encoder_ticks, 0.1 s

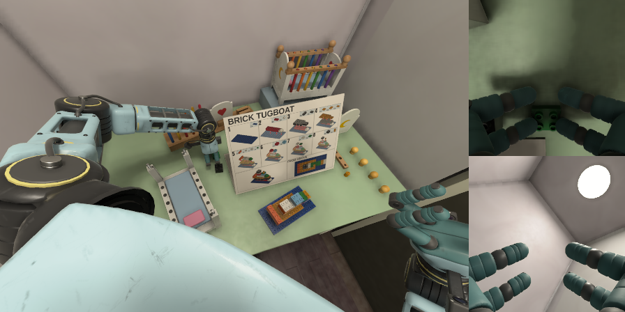R joints -29 10 7 137 -21 64 98, 298 -165 469, 16 50 85, -1 -86 51, 34, tips 19 -25 109, 19 25 109, -19 25 110, -19 -25 110. L joints 53 60 -86 92 -111 63 79, 432 321 -1, 0 0 -100, 74 68 0, 19, tips 19 18 109, 19 -17 109, -19 -17 109, -19 17 108. Torso joints 732. Base. Head 29 57. Camera 112 34 660, 47 26 -84, 48 -88 0
1723,2157,2122,3607,1804,2772,3158,34,19,-25,109,19,25,109,-19,25,110,-19,-25,110,2648,2729,1074,3097,783,2766,2951,19,19,18,109,19,-17,109,-19,-17,109,-19,17,108,732,0,0,2048,2374,2700

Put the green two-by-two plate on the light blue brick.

1723,2157,2122,3607,1804,2772,3158,34,19,-25,110,19,25,110,-19,25,110,-19,-25,110,2648,2729,1074,3097,783,2766,2951,10,19,13,109,19,-12,109,-19,-12,109,-19,13,108,732,0,0,2048,2373,2700
